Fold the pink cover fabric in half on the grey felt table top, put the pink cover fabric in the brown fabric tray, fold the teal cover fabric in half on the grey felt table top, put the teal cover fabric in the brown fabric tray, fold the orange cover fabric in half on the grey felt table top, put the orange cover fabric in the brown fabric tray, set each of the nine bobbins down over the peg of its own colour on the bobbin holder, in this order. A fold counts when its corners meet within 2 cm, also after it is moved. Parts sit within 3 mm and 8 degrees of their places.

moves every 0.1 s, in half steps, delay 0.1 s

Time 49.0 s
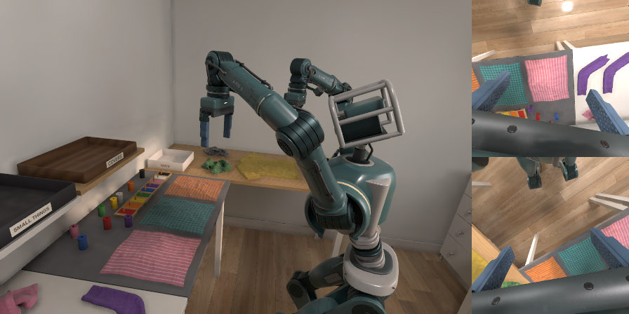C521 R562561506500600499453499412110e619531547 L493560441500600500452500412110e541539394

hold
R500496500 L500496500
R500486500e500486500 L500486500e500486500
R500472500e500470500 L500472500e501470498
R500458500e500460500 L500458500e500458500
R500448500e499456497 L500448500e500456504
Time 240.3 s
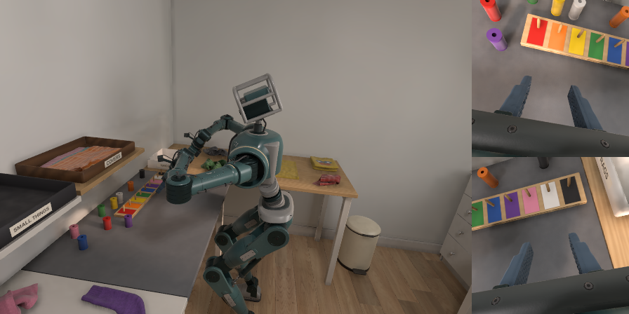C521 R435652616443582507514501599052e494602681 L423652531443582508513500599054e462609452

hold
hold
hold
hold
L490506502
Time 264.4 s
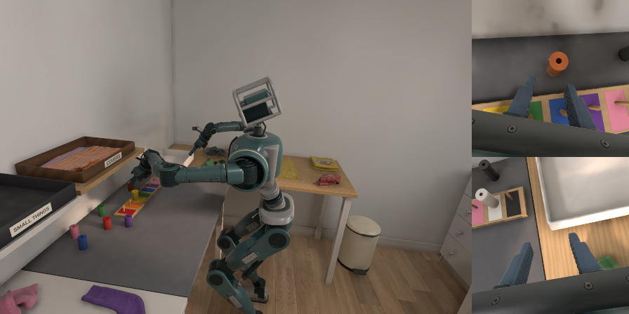C521 R441652656443582507513500599052e534609694 L377668576448582525543500590042e444618499

L490504506
L480510515500502500500
L471518524
L468522525500502500500
L472522522
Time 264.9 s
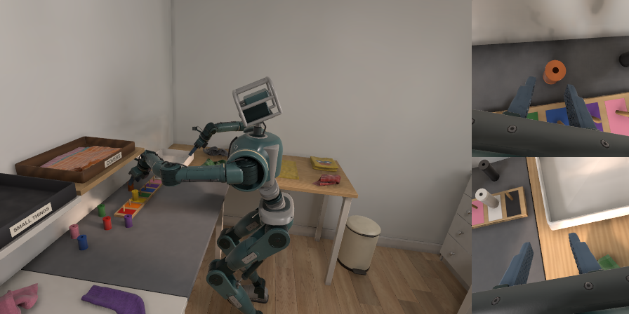C521 R441652656443582507513500599052e534609694 L372670580449582525544500590042e444619504

L476520513
L480520510
L482520509
L485520508
L486522507
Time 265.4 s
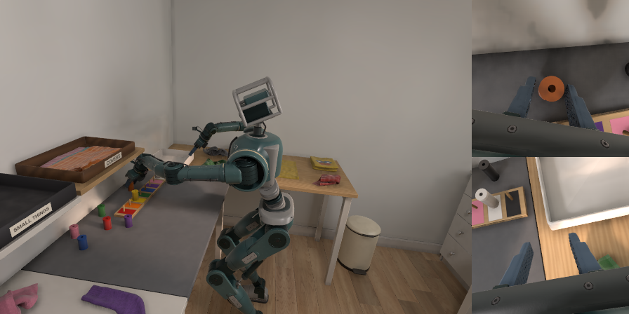C521 R441652656443582507513500599052e534609694 L366676583449582526544500590042e445623514

L488520506
L491516505
L495510502
hold
hold
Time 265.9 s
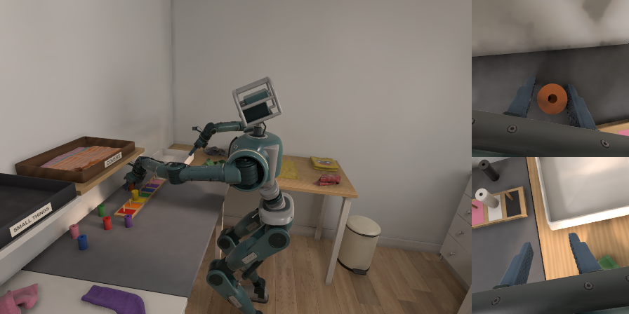C521 R441652656443582507513500599052e534609694 L363680584449582526544500590042e446625520

L500500500500500500497
hold
L500500500500500500497
hold
L500500500500500500497
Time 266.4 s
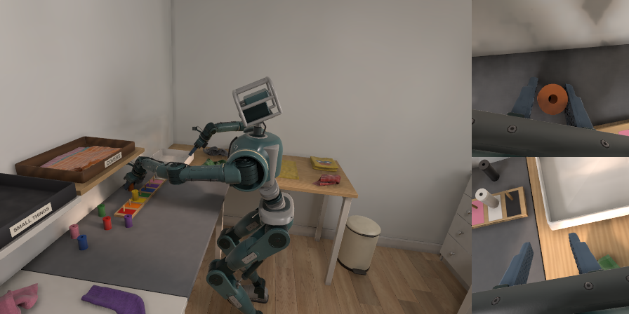C521 R441652656443582507513500599052e534609694 L363680584449582526544500590036e447625520

hold
L500500500500500500497
hold
L500500500500500500497
hold
L500500500500500500497
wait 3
L500488500
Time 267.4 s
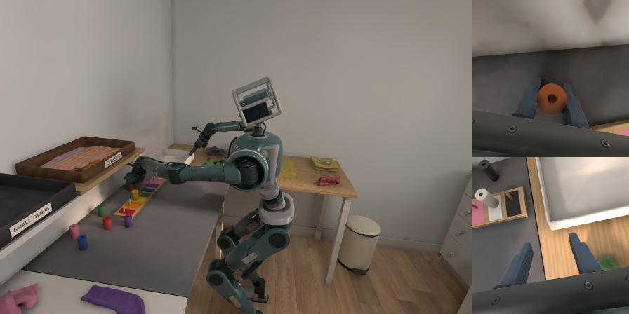C521 R441652656443582507513500599052e534609694 L363680584449582526544500590029e447625520

L500476500
L502466496
L504466491
L505464471500498500500
L508466451500494500500e490476433
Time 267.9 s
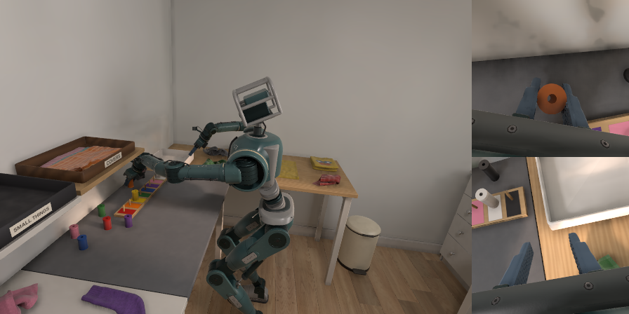C521 R441652656443582507513500599052e534609694 L364673583449582526544500590029e445622517

L510474432500490500500e492480419
L510482418500490500500e497486412
L505492414500488500500e501490419
L504494413500488500500
L507498415499488497500
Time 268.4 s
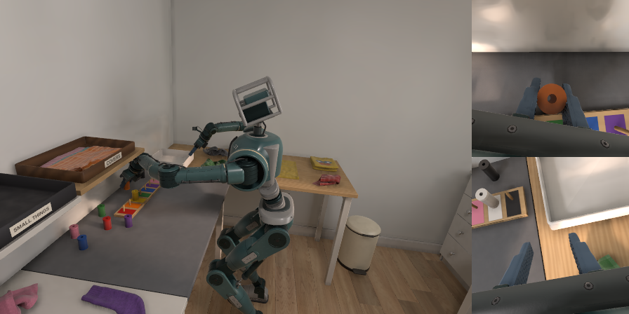C521 R441652656443582507513500599052e534608694 L366668563446582521535500594029e444618496

L510498418501488498500
L521500432500490500500
L534502447498492499500
L542500458498494499500
L541500464500496500500
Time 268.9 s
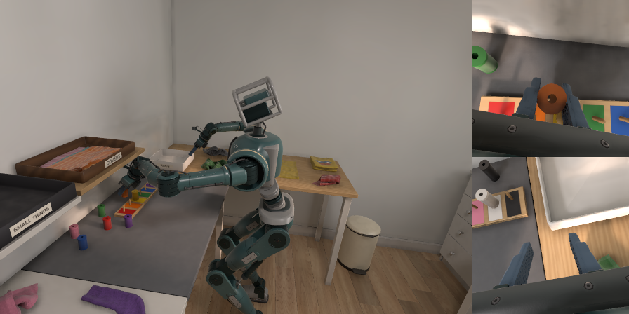C521 R441652656443582507513500599052e534609694 L372667544445582515527500596029e447617478

L533500473
L523502484
L512500494
hold
L500500500
